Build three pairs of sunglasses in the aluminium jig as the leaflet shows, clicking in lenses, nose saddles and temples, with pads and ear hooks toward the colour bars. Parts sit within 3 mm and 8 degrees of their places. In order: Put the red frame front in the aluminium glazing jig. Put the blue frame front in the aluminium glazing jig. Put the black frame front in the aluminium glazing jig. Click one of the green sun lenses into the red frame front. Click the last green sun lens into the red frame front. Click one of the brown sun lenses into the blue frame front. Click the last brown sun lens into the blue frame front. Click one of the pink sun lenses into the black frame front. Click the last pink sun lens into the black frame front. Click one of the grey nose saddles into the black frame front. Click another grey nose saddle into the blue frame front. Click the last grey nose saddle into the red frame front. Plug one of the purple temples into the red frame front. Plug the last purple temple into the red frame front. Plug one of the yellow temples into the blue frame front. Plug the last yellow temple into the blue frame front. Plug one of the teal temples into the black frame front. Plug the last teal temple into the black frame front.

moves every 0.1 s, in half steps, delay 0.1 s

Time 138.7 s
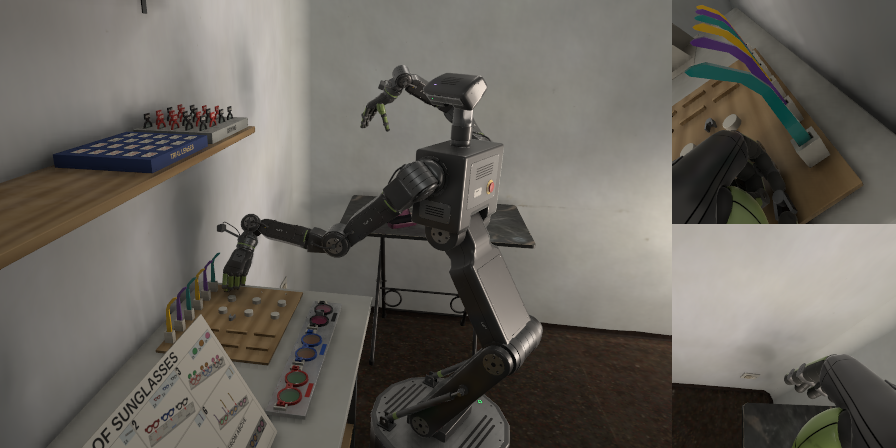C520 R542585755501600499423501564096t515488623i521606624m504606625r487607622l472604602e626570766 L420698624487599503523500597009t518471606i518438607m507457572r490460564l479461558e507654627

Lm500499498r500499498
L503494499
L503480499
L505466496500502500500
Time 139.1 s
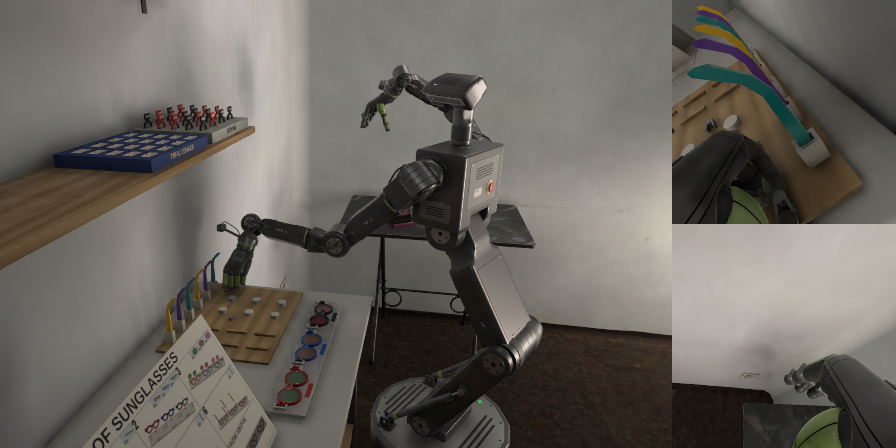C520 R542585755501600499423501564096t515488623i521606624m504606625r487607622l472604602e626570766 L420697624487599503523500597009t518471606i518438608m507456569r490459562l478460556e507654627

L517454478500508500500
L534454457500514500500
L547462437502524501500
L558474423500536500500
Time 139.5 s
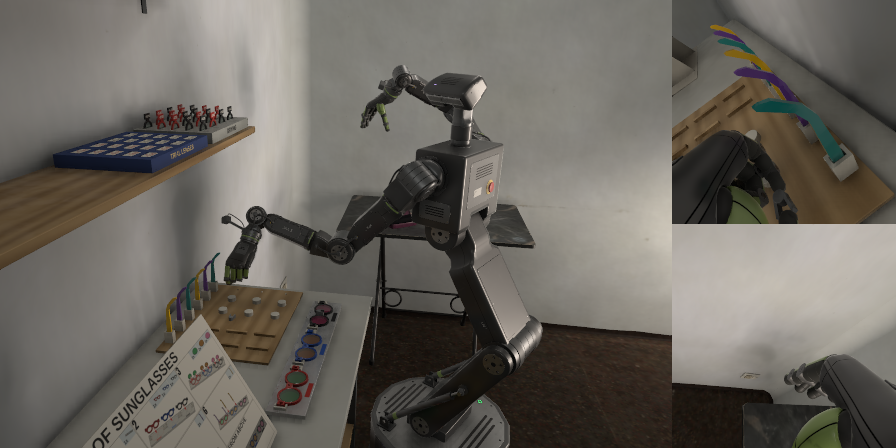C520 R542585755501600499423501564096t515488623i521606624m504606625r487607622l472604602e626570766 L425688618487599504531500595009t518471606i518438608m507456569r490459562l478460556e511658623

L564486417500544500500e566554409
L564496417500546500500e572546403
L563502418500548500500e575534405
L562504420500550500500
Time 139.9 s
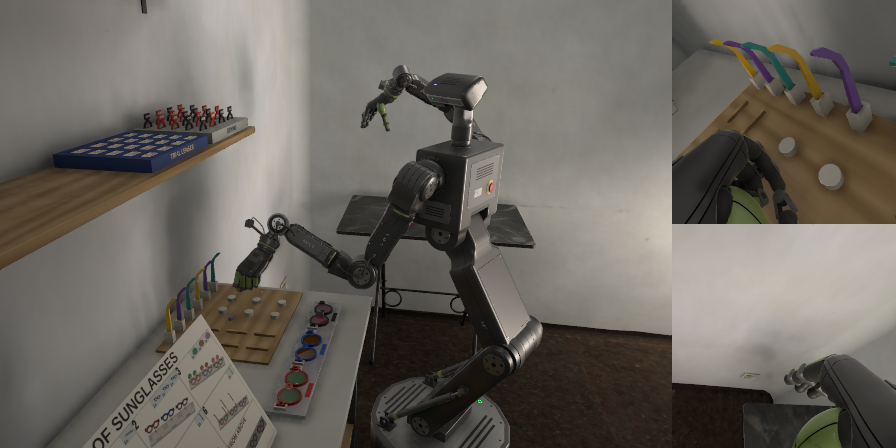C520 R543585755501600499423501564096t515488623i521606624m504606625r487607622l472604602e626570766 L439686600489599508560500580009t518471606i518438608m507456569r490459562l478460556e526670604

L560502419500550500500
L561502422500552500500
L560500424500552500500
L561496422500550500500
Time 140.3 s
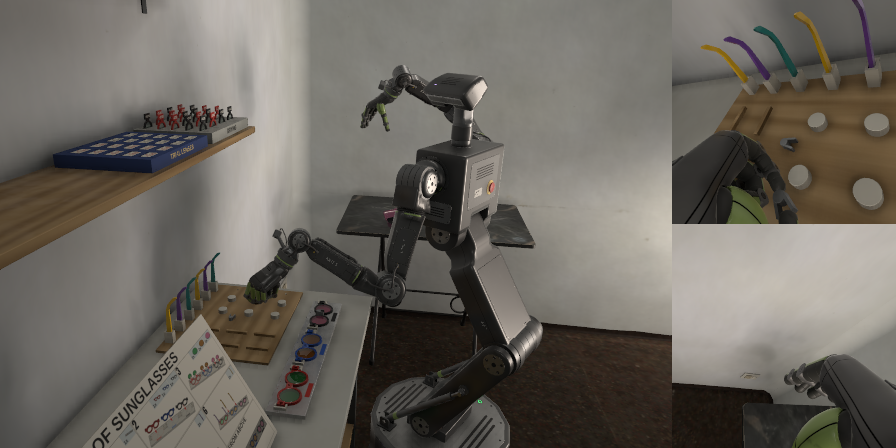C520 R542585755501600499423501564096t515488623i521606624m504606625r487607622l472604602e626570766 L453687582493599512586500550009t518471606i518438608m507456569r490459562l478460556e543673584

L562494420500550500500
L562494420500550500500
L564496421500548500500
L565498419500544500500
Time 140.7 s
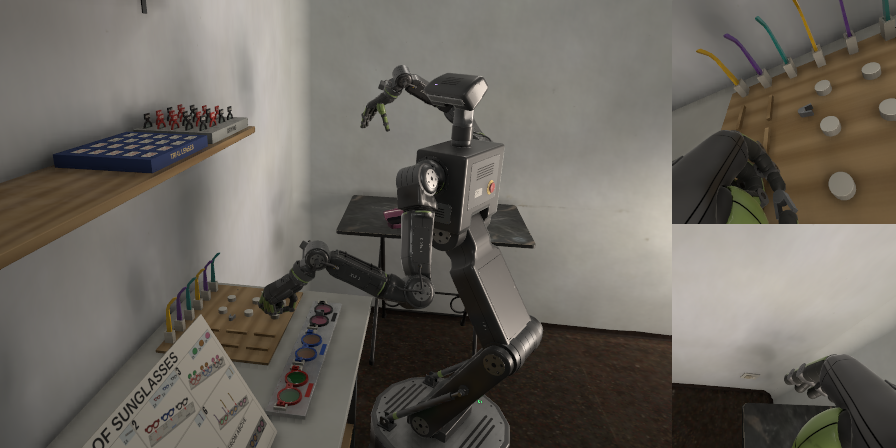C520 R542585755501600499423501564096t515488623i521606624m504606625r487607622l472604602e626570766 L466686564497599513599501515009t518471606i518438608m507456569r490459562l478460556e559668567

L563502418500540500500
L561506422500534500500
L554510434500524500500
L545514445500514500500
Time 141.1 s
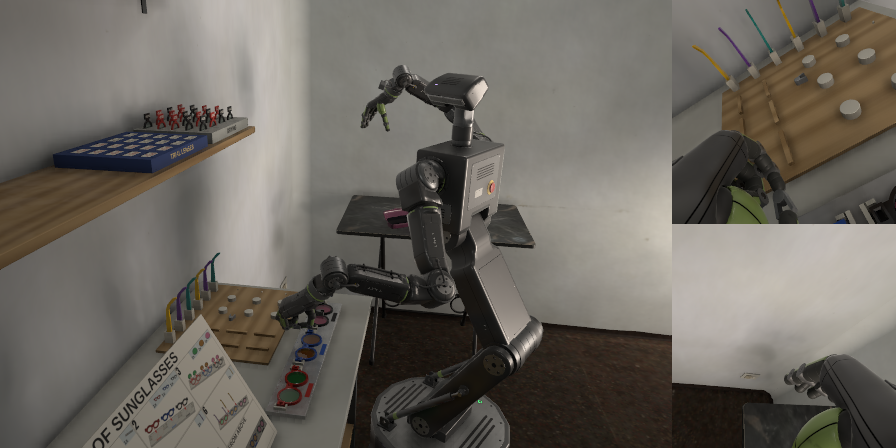C520 R543585755501600499423501564096t515488623i521606624m504606625r487607622l472604602e626570766 L480687546501599513599501487009t518471606i518438608m507456569r490459562l478460556e571660557

L532514461
L520510477
L510504490
Lt499500500i501503499
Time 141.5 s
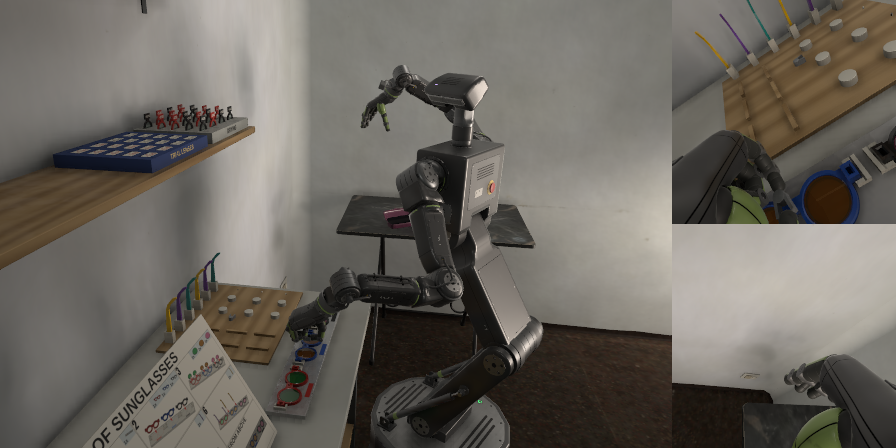C520 R543585755501600500423501564096t515488623i521606624m504606625r487607622l472604602e626570766 L486690538501599513599501483009t518471606i518438608m507456569r490459562l478460556e575658555

hold
hold
hold
hold
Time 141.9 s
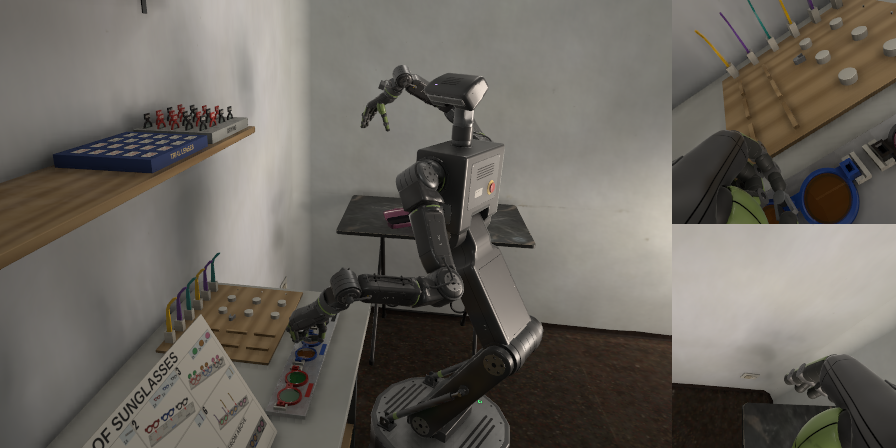C520 R543585755501600500423501564096t515488623i521606624m504606625r487607622l472604602e626570766 L486690538501599513599501483010t517472607i518439608m507456569r490459562l478460556e575657555

L500496504
hold
hold
hold
L500508500501502498500
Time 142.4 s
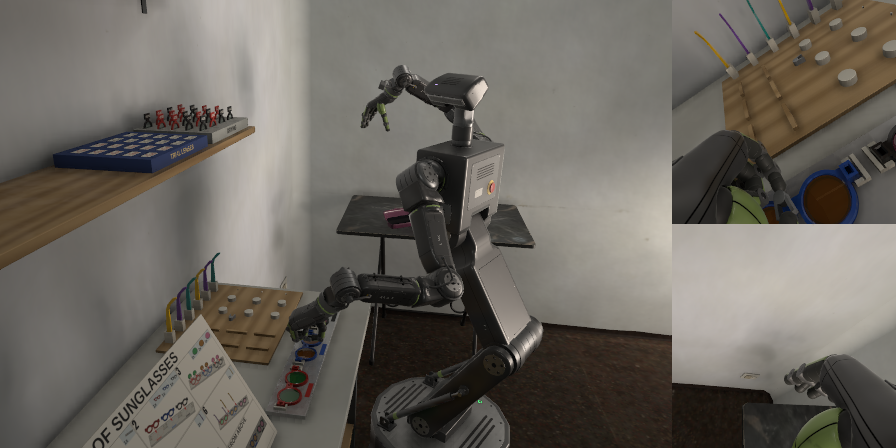C520 R543585755501600500423501564096t515488623i521606624m504606625r487607622l472604602e626570766 L486690539501599513599501483010t517472607i518439608m507456569r490459562l478460556e575658555

L499518502
L499518502501502498500
L502514501
L502506501
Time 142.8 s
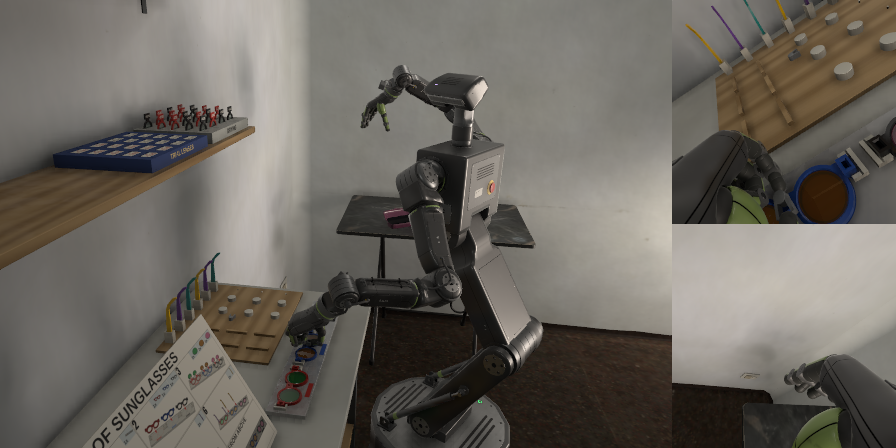C520 R543585755501600500423501564096t515488623i521606624m504606625r487607622l472604602e626570766 L486694539503599514598500482010t517472607i518439608m507456569r490459562l478460556e574658555

hold
hold
hold
Li500501499
